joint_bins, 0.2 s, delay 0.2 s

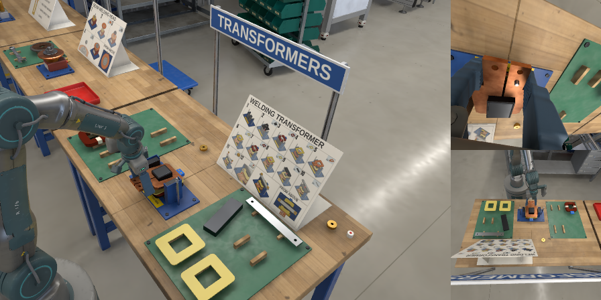R joints -23 8 124 12 38 12, 432 204 68, 11 19 -97, -5 98 19, 68. Torso joints 35. Base. Camera 124 -666 929, 48 61 -63, 81 -59 4

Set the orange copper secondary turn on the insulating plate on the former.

133 135 123 139 138 118 165 128 128 128 128
